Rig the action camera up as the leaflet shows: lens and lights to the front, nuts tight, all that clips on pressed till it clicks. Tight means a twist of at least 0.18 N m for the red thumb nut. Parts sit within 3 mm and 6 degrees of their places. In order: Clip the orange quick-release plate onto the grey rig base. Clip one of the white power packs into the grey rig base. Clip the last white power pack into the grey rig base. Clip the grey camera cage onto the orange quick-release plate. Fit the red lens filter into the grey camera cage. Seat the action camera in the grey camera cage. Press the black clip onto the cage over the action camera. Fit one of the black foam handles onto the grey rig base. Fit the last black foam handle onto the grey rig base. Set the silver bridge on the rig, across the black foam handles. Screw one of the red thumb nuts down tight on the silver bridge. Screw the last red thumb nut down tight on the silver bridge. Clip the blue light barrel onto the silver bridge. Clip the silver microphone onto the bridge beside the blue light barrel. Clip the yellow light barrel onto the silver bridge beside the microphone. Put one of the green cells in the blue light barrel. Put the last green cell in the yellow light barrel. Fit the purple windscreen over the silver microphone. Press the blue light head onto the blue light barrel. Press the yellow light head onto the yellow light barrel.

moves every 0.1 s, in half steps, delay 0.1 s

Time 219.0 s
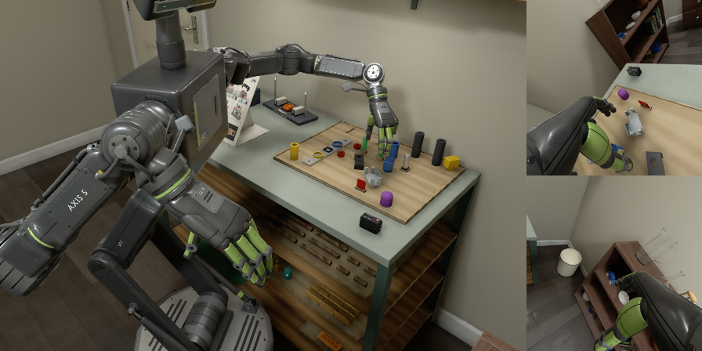C533 R483612362499600500596501473096t515488623i521606624m504606625r487607622l472604602e405614366 L588669547497600498481501598087t515504624i524403625m506402625r490460566l479461560e519616599

L496552463500526500500
L495552490
L497532503
hold
L499498501500500497500
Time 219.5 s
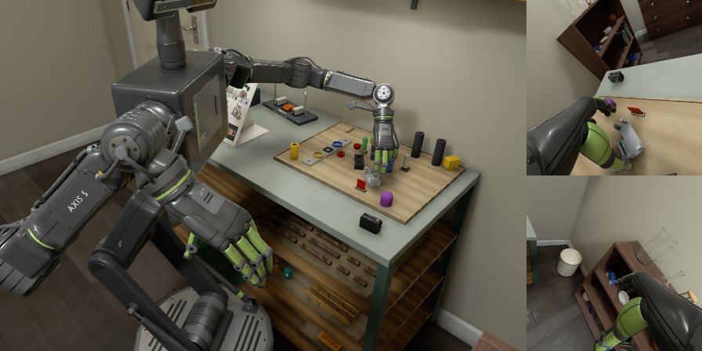C533 R483612362499600500596501473096t515488623i521606624m504606625r487607622l472604602e405615366 L587682538498600500503501600087t515504624i524403625m506402625r490460566l479461560e525622590

hold
L499498501500500500500
hold
hold
hold
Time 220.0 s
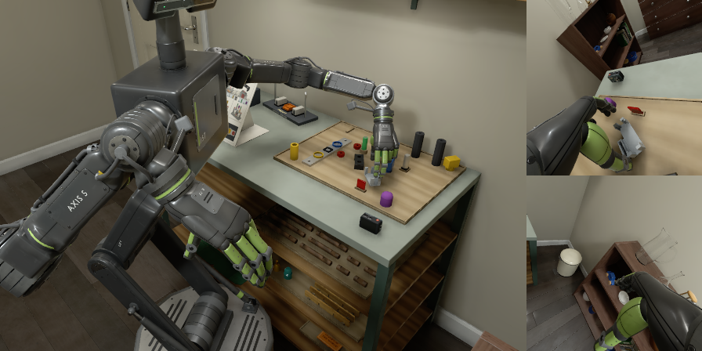C533 R483612362499600500596501473096t515488623i521606624m504606625r487607622l472604602e405614366 L587682538498600500503501600087t515504624i524403625m506402625r490460566l479461560e524622590

hold
L497498503
L496498504
hold
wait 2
Le501488501
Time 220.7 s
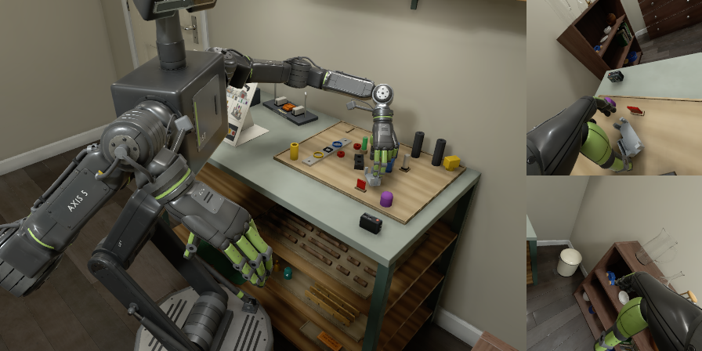C533 R483612362499600500596501473096t515488623i521606624m504606625r487607622l472604602e405614366 L587681538498600500503501600087t515504624i524403625m506402625r490460566l479461560e524622591

Le507478501
Le507474501
L499498501e504476501
Le506474500
L499498501e507476498
